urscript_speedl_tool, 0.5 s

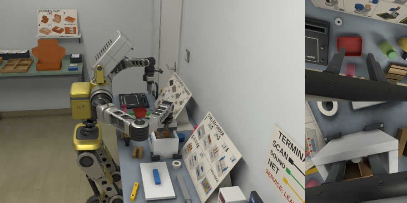R 95 911 1392, 0 100 0, -99 0 -16, 47. L -3 823 1879, 0 100 0, 15 0 -99, 47. Base. Camera 1019, 1 44 90, 100 -3 0

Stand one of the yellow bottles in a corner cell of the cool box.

speedl(in_tool([-0.014, -0.019, -0.118, 0.01, 0.06, -0.24]), a=5) # right
rq_move(146) # right
speedl(in_tool([0.116, -0.193, 0.022, 0.00, -0.01, 0.39]), a=5) # left
rq_move(147) # left
set_base([0.000, 0.000, 0.000])
